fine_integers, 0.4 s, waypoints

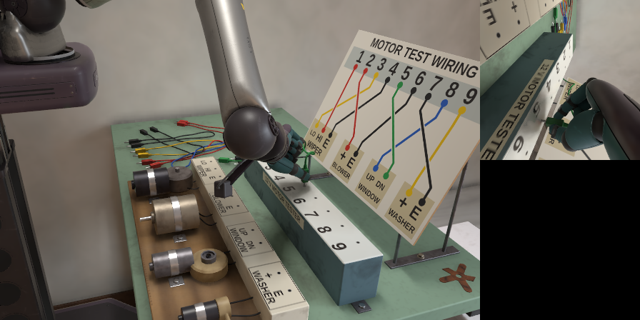R 505 -281 114, 77 -2 -64, 2 100 0, 0, tips 16 37 124, 16 58 126, 6 45 62, -10 43 56, -22 42 51. Base. Camera 148 -930 489, 30 85 -43, 94 -33 0
50517,-28102,11443,198,22643,-115,0,1556,3736,12400,1595,5808,12569,606,4511,6242,-1003,4319,5614,-2192,4214,5116,0,0,0

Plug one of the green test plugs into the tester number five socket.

50516,-28122,11026,200,22669,-129,16,1868,5584,11685,1925,3852,11716,597,4514,6234,-1013,4333,5589,-2156,4223,5133,-9,-13,-1
